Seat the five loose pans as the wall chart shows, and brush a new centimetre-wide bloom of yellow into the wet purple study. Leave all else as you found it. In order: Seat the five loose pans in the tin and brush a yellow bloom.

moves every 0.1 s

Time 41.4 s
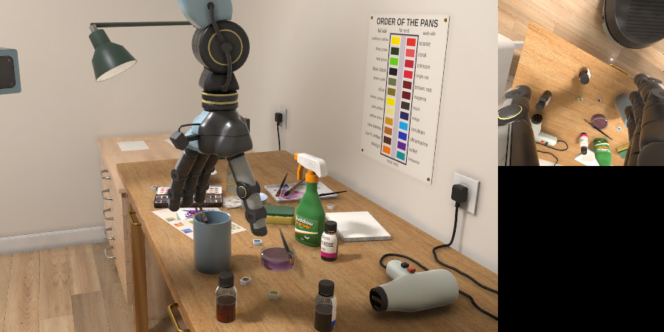C516 R486581474500600500430500571152t500408676i530590678m500590678r470590678e438407467

hold
Ri500503499r500503499
Ri500513494r500513494
Ri500520490r500520490
Ri500527483r500527483
Ri500521485r500521485
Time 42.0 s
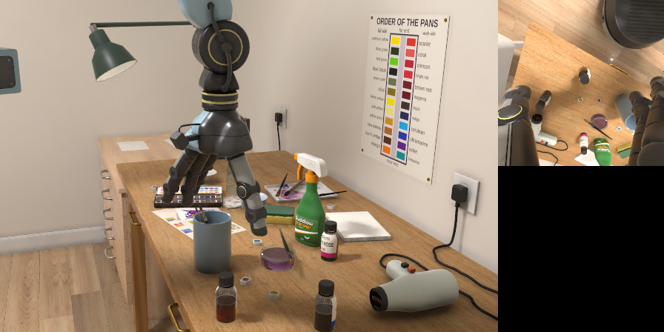C516 R486581474500600500430500571152t500407676i530615665m500590678r470615665e438407467

Ri500513489r500513489
Ri500507494r500507494
hold
hold
R499501502500503500500t500504500m500497500
R497502504500508500500t500507500m500493500
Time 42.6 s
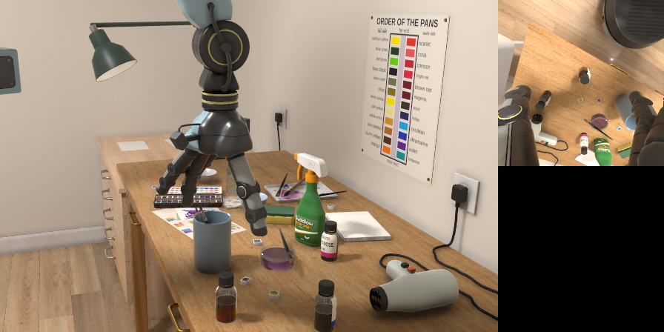C516 R486582474500600500431500572152t500408676i530625657m500589678r470625657e438407468

R496503506500514500500t500510500m500490500
R495503508500520500500t500510499m500490499
R495504508500525500500t500509499m500490499
R494504509500527500500t500508500m500490500
R494504509500527500500t500507500m500490500
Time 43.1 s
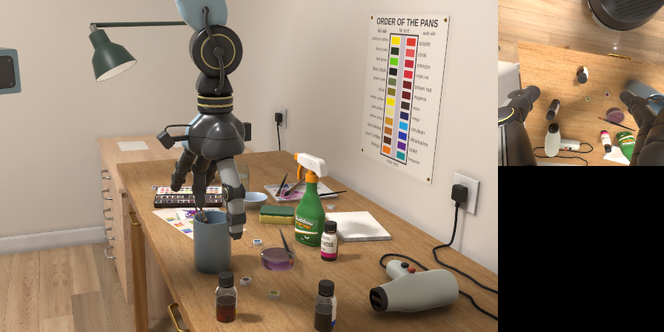C516 R484584477500600500461500592126t500423676i530625657m500573678r470625657e441407475

R494504508500526500500t500506500m500490500
R495503508500522500500t500507500m500489500
R495503507500516500500t500507500m500489500
R497502505500510500500t500508499m500489500
Rt500509500m500489500
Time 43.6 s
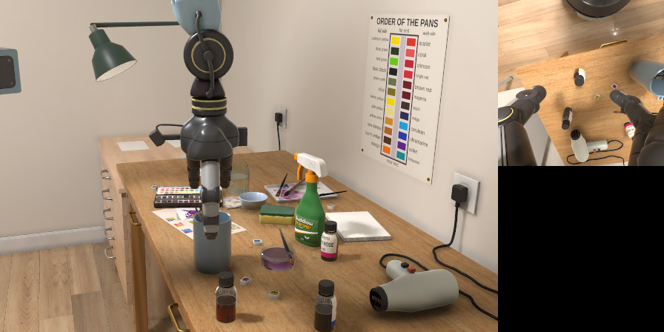C516 R482585481500600500494500600100t500433676i530625657m500556678r470625657e443407482

Rt500509500m500489498
Rt500509500m500488492
Rt500509500m500488487
Rt500509500m500490485
Rt500509499m500491490
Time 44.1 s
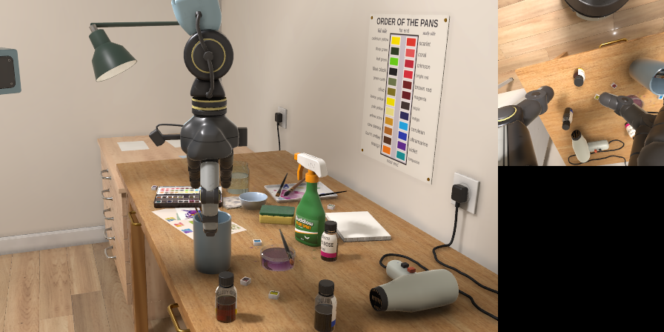C516 R482585481500600500495500600068t500445676i530625657m500536665r470625657e443407482

Rt500510495m500491495
Rt500511490m500490499 B501500499
Rt500511486m500495500 B508500496
Rt500510486m500495500 B521500489
Rt500509491m500496500 B535499482
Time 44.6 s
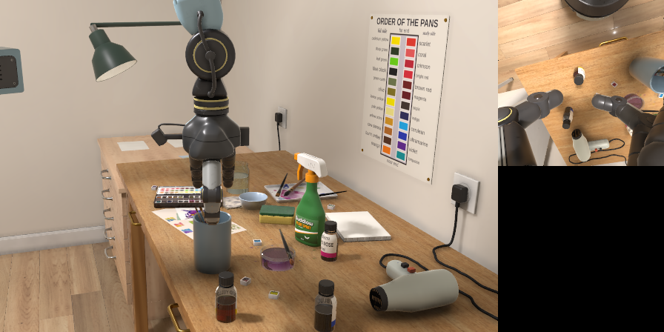C516 R483585482500600500496500600040t500463662i530625657m500526660r470625657e445407483

Rt500508496m500497500 B548499475
R500500499t500506500 B557499471
Rt500506501 B564498468
Rt500503501 B566498465
Rt500504498i500497502m500494497r500497502 B566498466
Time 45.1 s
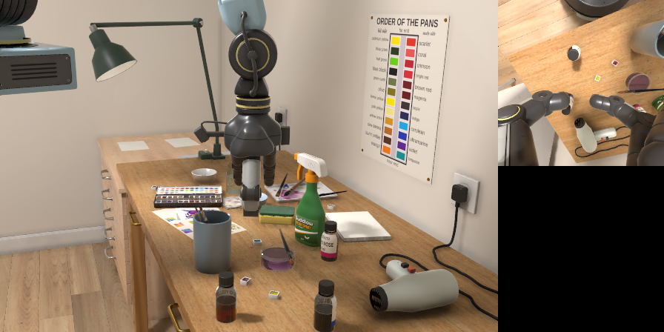C516 R502585486500600500506500600027t500472658i530625657m500523660r470625657e464407491

Rt500501500i500500501m500499500r500500501 B561498469
Rt500501499m500499499 B553499473
Rt500502500m500503501 B541499480
R499500500t500502500 B528499486
B514500492
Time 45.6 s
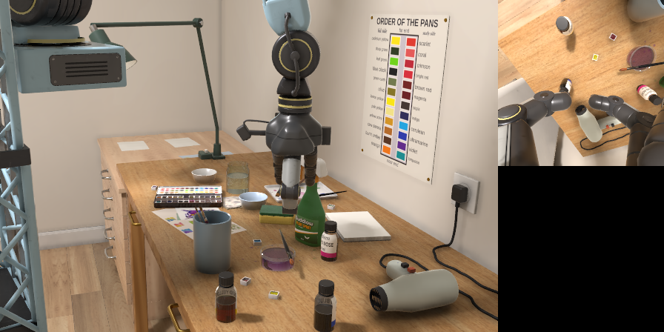C516 R519585489500600500515500599024t500474658i530624657m500522659r470624657e481407497

hold
R499499500
hold
hold
hold
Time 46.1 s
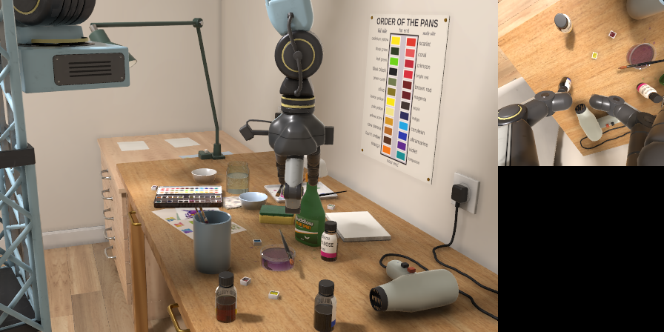C516 R520585489500600500515500599024t500475658i530624657m500522660r470624657e482407498

hold
hold
R500501501500501500500
R501502502501503500500
R501504504502505499500
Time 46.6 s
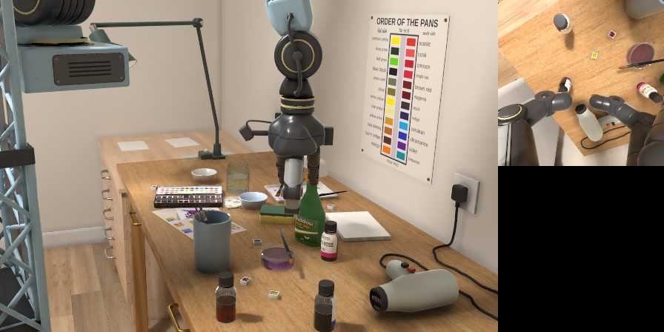C516 R520586489500600501517499599024t500475658i530624657m500522660r470624657e482407497

R502507506502506499500
R502509508502508499500
R504510509503511499500e507508499
R504511509504513498500e507509497
R504513509504515498500e507511494
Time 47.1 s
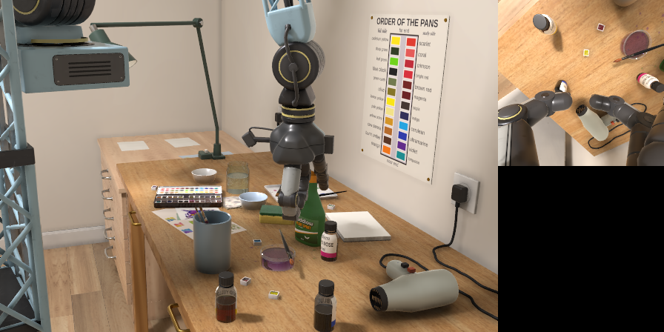C516 R521590493502600505533494594024t500475658i530624657m500522660r470624657e485411496

R504515510504516498500e507512492
R504516511504518498500
R504517510504519498500
R503518509503520499500
R503519507503521499500
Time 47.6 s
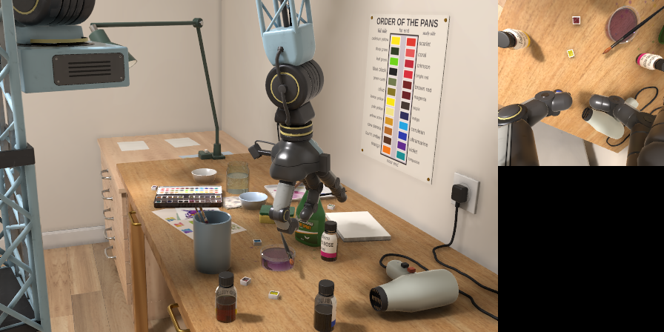C516 R524598498507599509561488579024t500475658i530624657m500522660r470624657e489418492

R502520507503523500500
R501520505503523500500
R500520504502523500500
R498520503501523501500
R496521502501524501500
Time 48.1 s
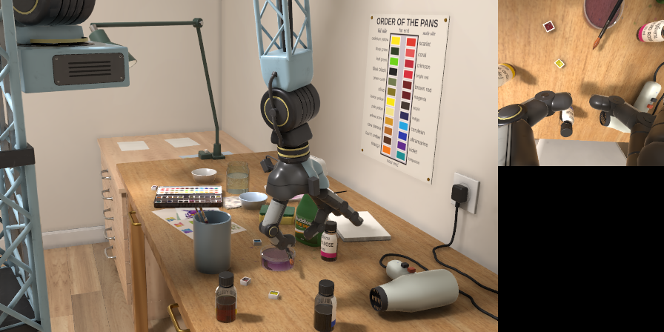C516 R524609500510599509587486547024t500475658i530624657m500522660r470624657e494427489

R494521501500523502500e508519492
R491520500500522503500
R489520499499523504500
R487522500499524504500
R488519500499521504500e505518491
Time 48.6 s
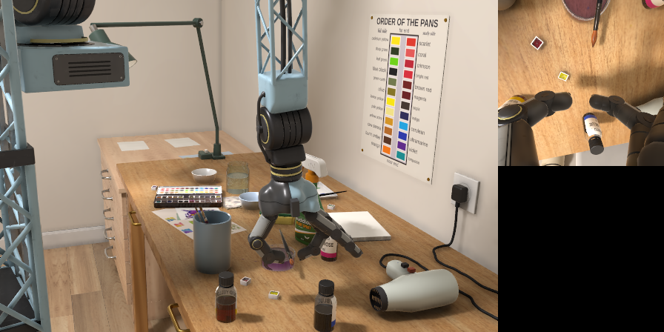C516 R520619500508600505599491511024t500475658i530624657m500522660r470624657e498436486

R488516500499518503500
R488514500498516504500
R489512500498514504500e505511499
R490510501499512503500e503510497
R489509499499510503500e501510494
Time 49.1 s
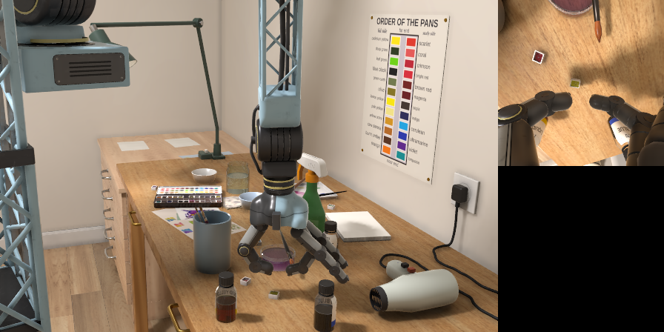C516 R514626500503600501598498483024t500475658i530624657m500522660r470624657e500443483

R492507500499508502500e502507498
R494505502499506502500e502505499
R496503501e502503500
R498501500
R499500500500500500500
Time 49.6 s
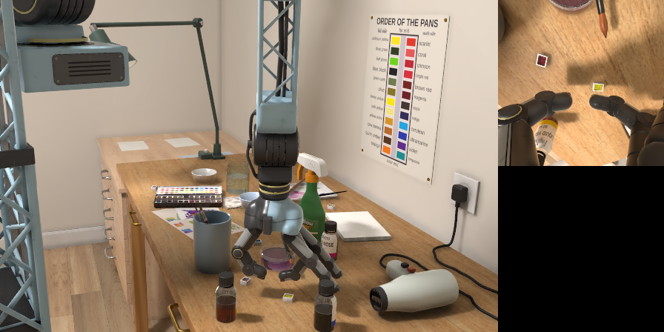C516 R511628500500600500597500474024t500475658i530624657m500522660r470624657e501445482

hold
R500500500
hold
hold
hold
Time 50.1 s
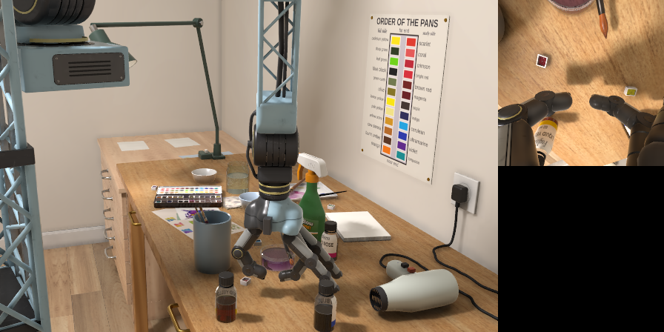C516 R511628501500600500597500474024t500475658i530624657m500522660r470624657e501445482

R500498501
R501491508
R502485516500502500500
R503484524500512500500
R504489525500523500500
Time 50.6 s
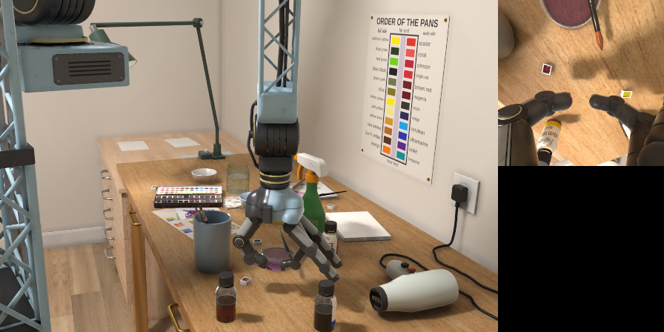C516 R512623506500600500595500468024t500475658i530624657m500522660r470624657e501441486

R504494524500530501500e497502493
R505496522500533500500e496506488
R506497520501534500500e496507487
R506498518501534500500e497508487
R508499515501534500500e498509489
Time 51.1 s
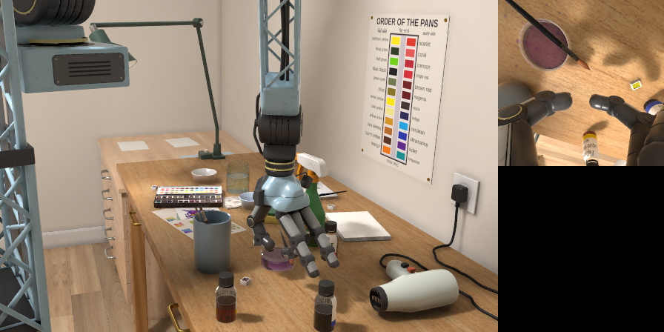C516 R515621517500600500563500422024t500475658i530624657m500522660r470624657e499443481

R510499514500534500500e498509489
R512499509500534500500
R513499503500535500500
R514499497500535499500
R513499493501534499500
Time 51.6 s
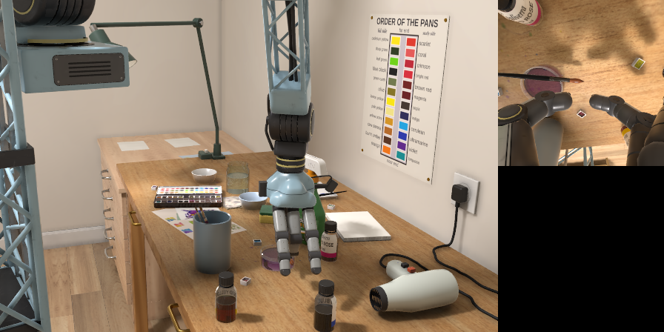C516 R521621520500600499506499400024t500475658i530624657m500522660r470624657e498447477

R511498490501534500500e493504486
R510498487500535500500e493503487
R509499487500535500500
R509499487500534500500
R508498487500534500500
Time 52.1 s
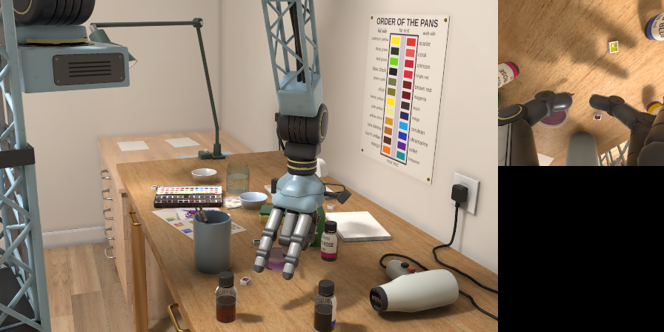C516 R526620514500600500447500415024t500475658i530624657m500522660r470624657e495448472

R507498486500534500500
R507499486500534499500e494501491
R507499485500535500500e494501491
R507500484500535500500e495501493
R508500484500534500500
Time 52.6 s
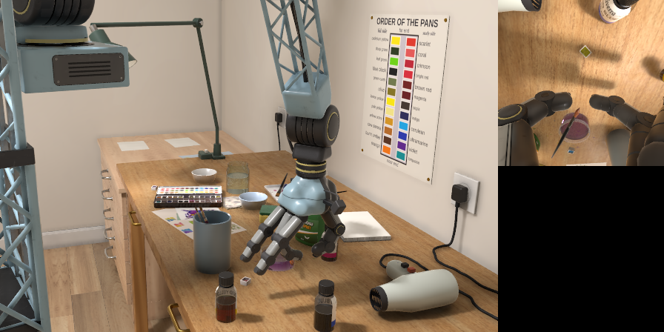C516 R529620507500600500408500461024t500475658i530624657m500522660r470624657e492448468

R508501483500534500500
R508502482500533500500
R508506481500532500500
R507510483500529499500
R505514487500520500500
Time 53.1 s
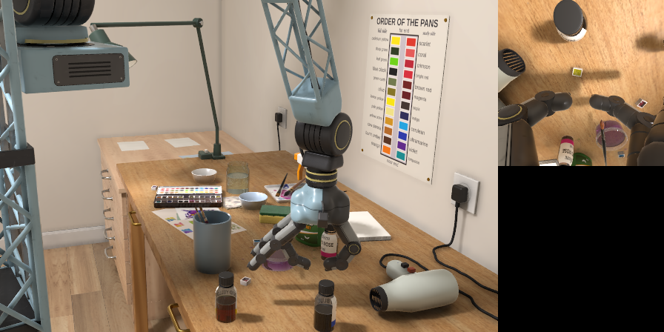C516 R533622498500600500402500518024t500475658i530624657m500522660r470624657e492450466

R503516492500511500500
R501512496
hold
hold
R500499500
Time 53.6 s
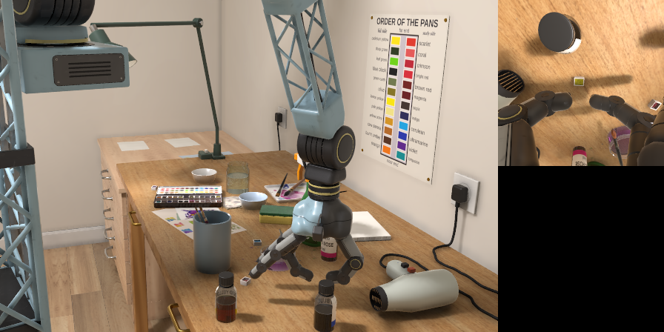C516 R534627495500600500404500528024t500475658i530624657m500522660r470624657e493454466

hold
R500503499
R499509497
R499515495500501499500
R500517495
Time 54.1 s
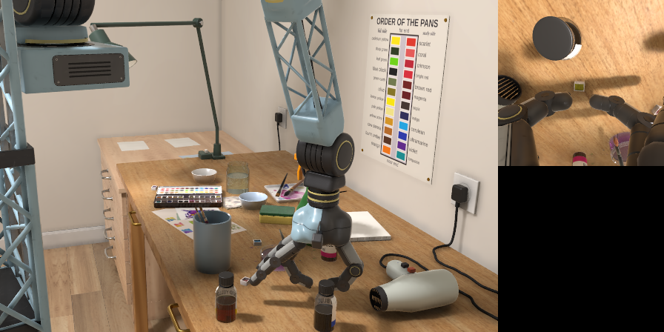C516 R534631494500600500404500528024t500475658i530624657m500522660r470624657e494456466

R500517497
R500515497
R499511499
R500506500
hold
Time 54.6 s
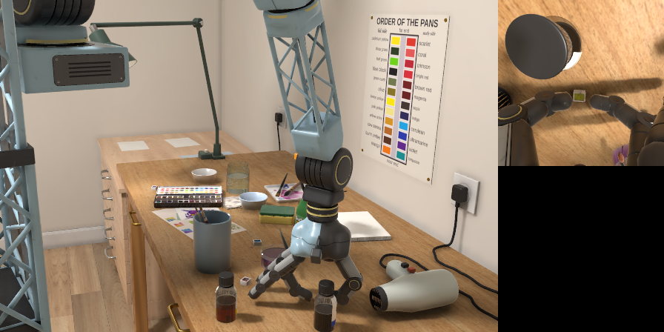C516 R534637493501600500404500528024t500475658i530624657m500522660r470624657e496461466

hold
R500499500
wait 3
R500499501
hold
hold
R500500500
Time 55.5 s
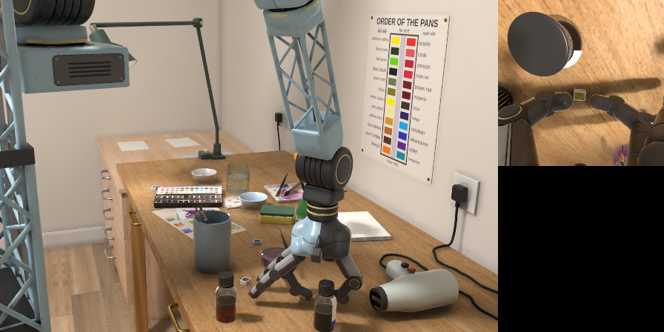C516 R534636493501600500404501528024t500475658i530624657m500522660r470624657e496461466

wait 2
R500501500
R500502500
R500503500e500505498
R500503500e500504498
R500503500e500505498
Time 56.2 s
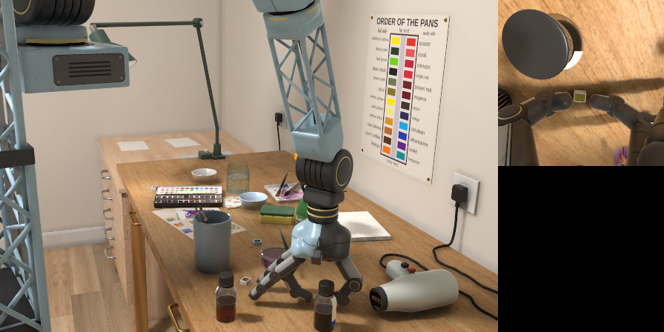C516 R534637493501600500404501528024t500475658i530624657m500522660r470624657e496462466

R500503500e501503500
R500503500
R499503500
R499503501
R500503501
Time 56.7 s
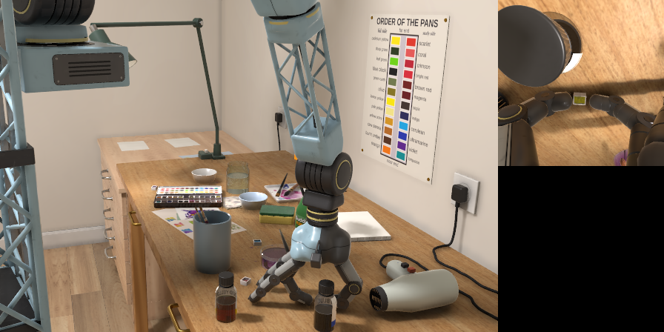C516 R534639493501600500404501528024t500475658i530624657m500522660r470624657e496464466

R500503500
R500503500
R500500500m500500501
hold
hold
R500500500m500500501
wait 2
R500497500
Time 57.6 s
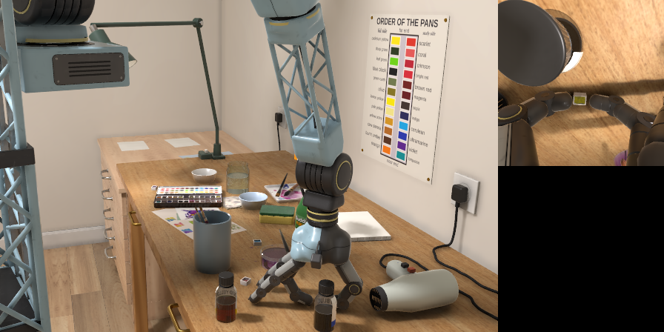C516 R534639493501600500404501528024t500475657i530624657m500522660r470624657e496464466

R500495500500500501500
R499495500
R499498500
hold
hold
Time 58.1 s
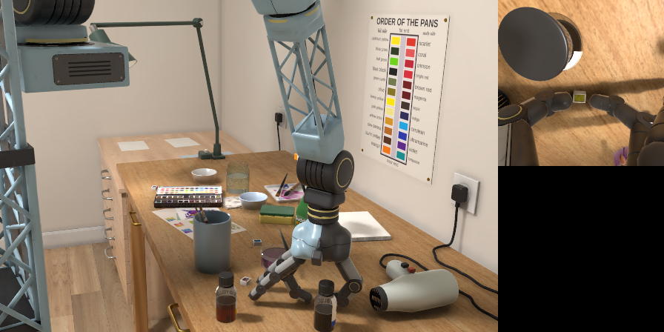C516 R534638493500600500404500528024t500475657i530624657m500523660r470624657e496463465

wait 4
Rt500503501m500496500
Rt500505501m500494500
Rt500505500
Rt500504500m500494500
Rt500503500m500494500
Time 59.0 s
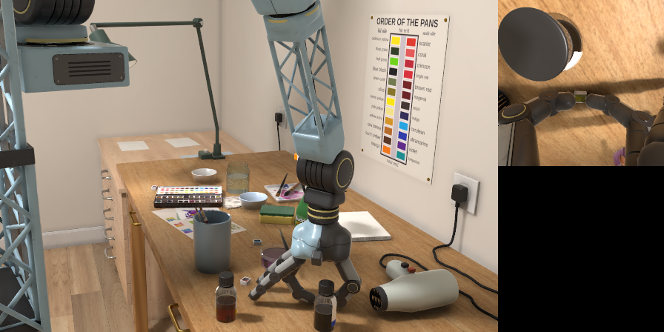C516 R534638493500600500404500528013t500480658i530624657m500516661r470624657e496463465

Rt500500499m500498500
Ri500498502m500498498r500498502
R500501500i500495505r500495505
Rt500502499i500493506m500497498r500493506
Ri500495504m500498500r500495504
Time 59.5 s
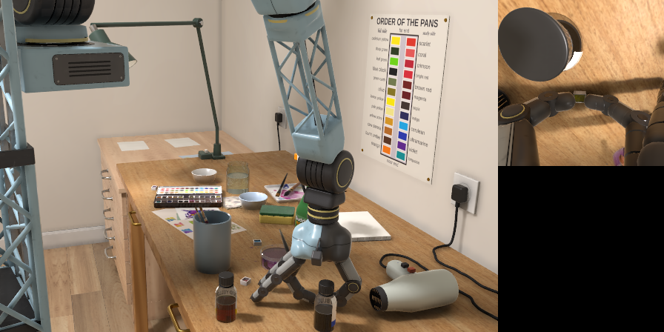C516 R534638493500600500404500528012t500480658i530619662m500515660r470619662e496463465

hold
Ri500497502r500497502
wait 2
R500499500
R500497500
R500493500
R499488500
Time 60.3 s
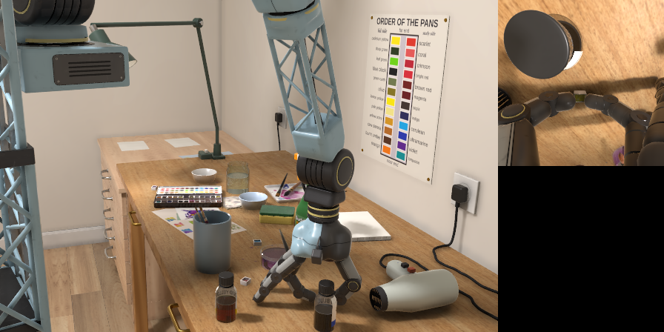C516 R534636493500600500404500528011t500480658i530615664m500515661r470615664e495462465

R500484500
R500482499
R500488500
hold
hold
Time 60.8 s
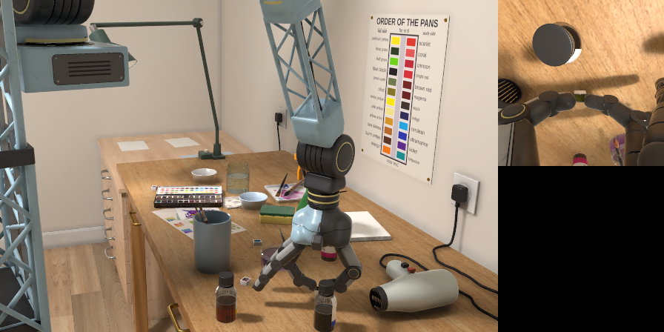C516 R534630493500600500404500528011t500480658i530615664m500515661r470615664e493457465

hold
hold
R499488504500498500500
R498476509500496500500
R495463520500493500500
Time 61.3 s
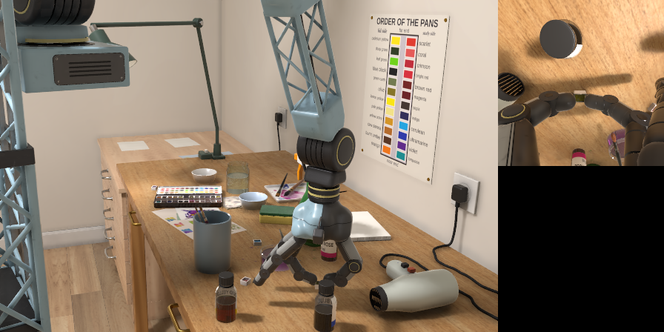C516 R534626495500600500403500526011t500480658i530615664m500515661r470615664e492453465

R490459530500490500500
R488458539500487500500
R486460543500486500500
R483464544500485501500e497470521
R482468546500484501500e497473520
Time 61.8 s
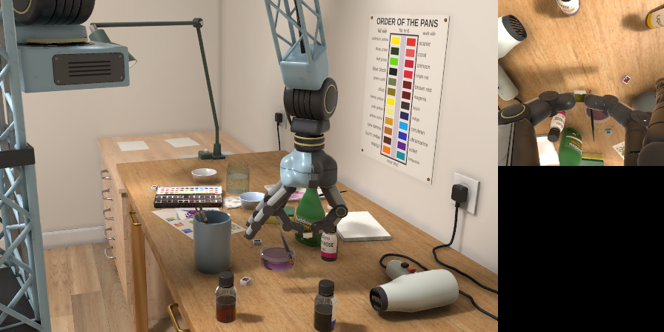C516 R528606513501600500400501504011t500480658i530615664m500515661r470615664e490434475

R479473547500483501500e500477523
R478476548500483501500e502479525
R476480548500482501500e503482525
R475484548501482500500e505486526
R473488548501481500500e507490527
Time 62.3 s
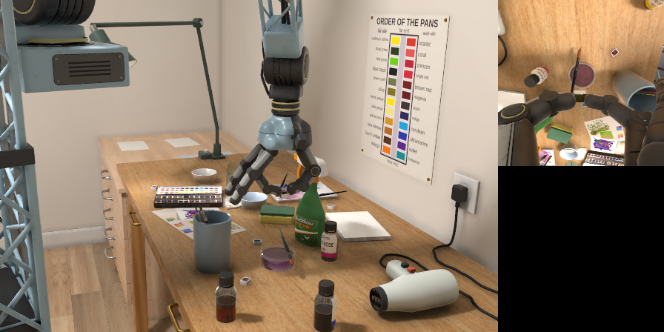C516 R517594537500600500404500474011t500480658i530615664m500515661r470615664e492423489

R472491549500481501500e509493529
R471495548500481501500e512498530
R471498548500480501500e514501531
R471501547500480500500e516505532
R469504546501481500500
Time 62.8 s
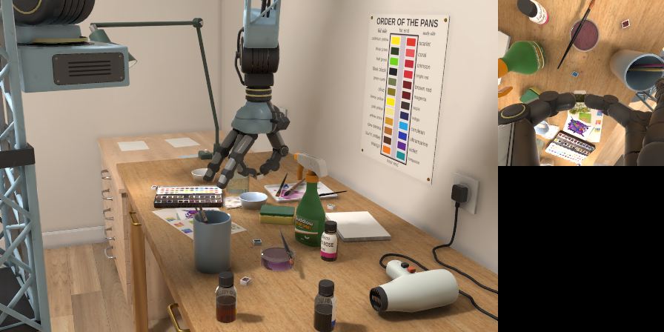C516 R503592561500600499418500443011t500480658i530615664m500515661r470615664e498422504

R469506546501481501500t500501500i500499501m500497498r500499501
R469508545500481501500
R469510546500480500500e520519541
R469512546500480500500e520523541
R469513545501481500500e518524543
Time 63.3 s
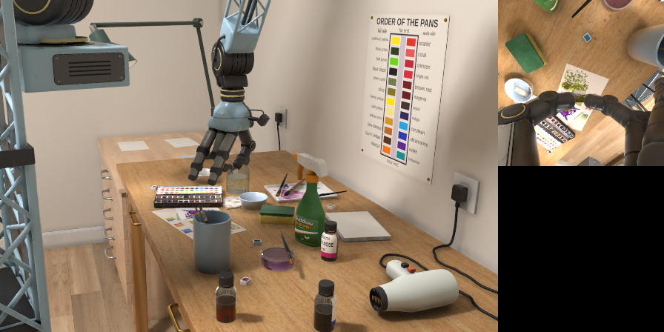C516 R488596585500600500442500418011t500480658i530614665m500514660r470614665e508430524

R469514544501482500500e515525548
R469515545500482500500e514526550
R469516546500482500500e511528553
R469518546500483500500e508529555
R469519546501484500500e505529555
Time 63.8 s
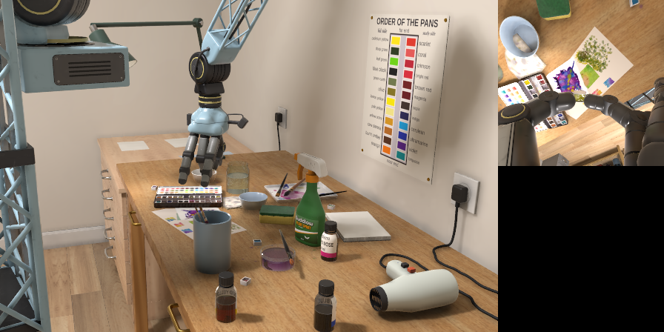C516 R473604608500600500471500404011t500480658i530614665m500514660r470614665e514444550

R469519547501485500500e501528557
R469519548500485500500e497528559
R470520549500486500500e494529557
R471521549500487500500e491529555
R472522547501490500500e488531552
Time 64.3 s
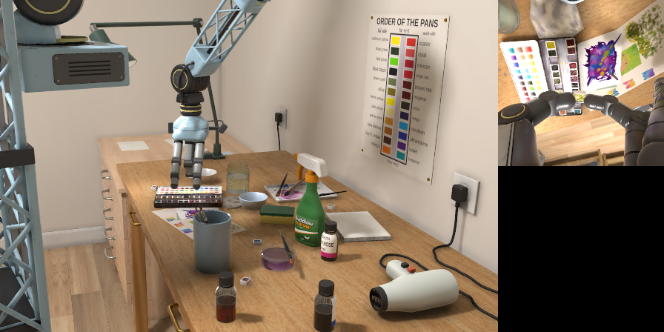C516 R458614632500600499496499400011t500480658i530614665m500514660r470614665e513458580

R474522545501493500500e488528546
R481520535e490527534
R488517523
R495511510
hold
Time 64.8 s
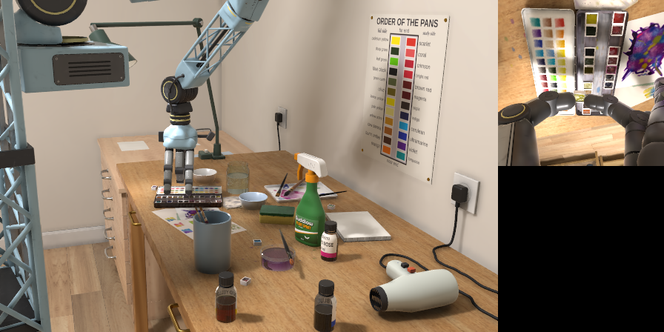C516 R450624647500600499502499400011t500480658i530614665m500514660r470614665e509470596

hold
hold
hold
R502503498499499496500
R505507495499498492500
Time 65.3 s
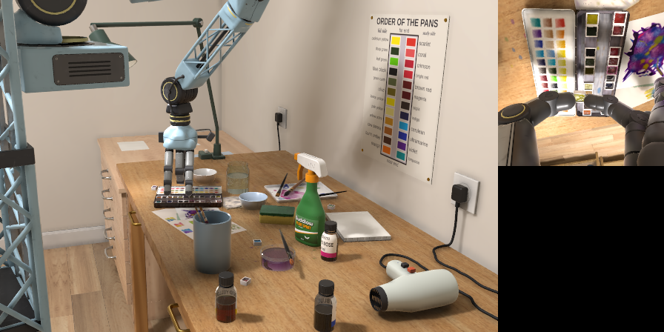C516 R450624647501600500503500400011t500480658i530614665m500514660r470614665e508470597

R506512494498497490500
R506514493498497490500t500502499m500498500
R504514494499498492500
R503512496499499494500
R502510498
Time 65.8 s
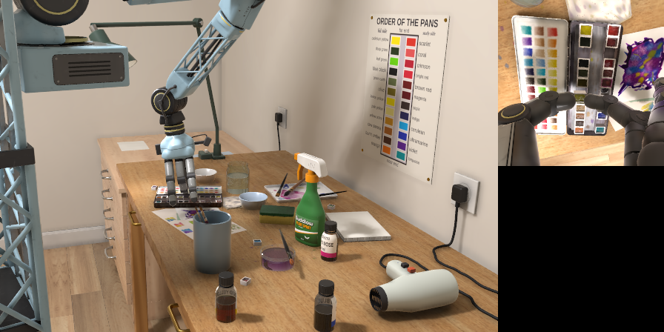C516 R453631644516599497507496400011t500480658i530614665m500514661r470614665e505474605

R501507500
R500505499
hold
hold
R500501500
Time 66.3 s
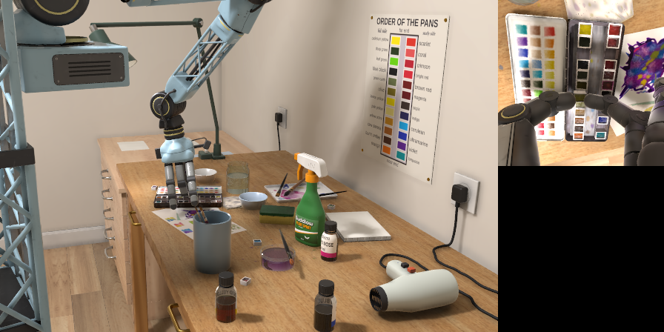C516 R453633644517599497506496400011t500480658i530614665m500514661r470614665e504476606

R499501499
hold
R498500498
R499500498
R500501498500500501500
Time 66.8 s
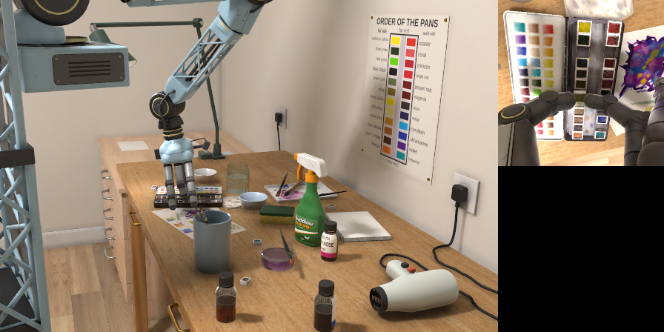C516 R453633644517599497507496400011t500480658i530614665m500514661r470614665e504477606

R501501499500500503500
R501501499499500507500
R502501500499500509500
R503502500499500509500
R503503500500500508500
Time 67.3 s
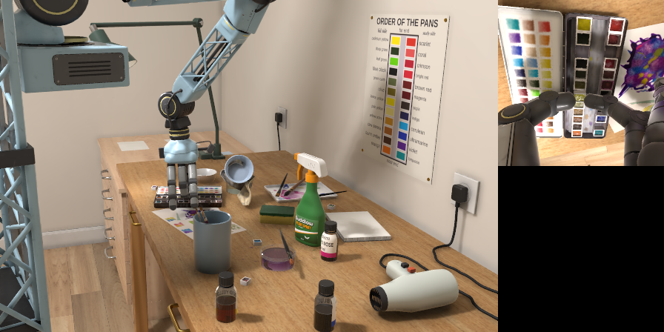C516 R453634643506600496507496400011t500480658i530614665m500514661r470614665e507476601

R502502499500500505500
hold
R500500500500500501500
hold
R500500500
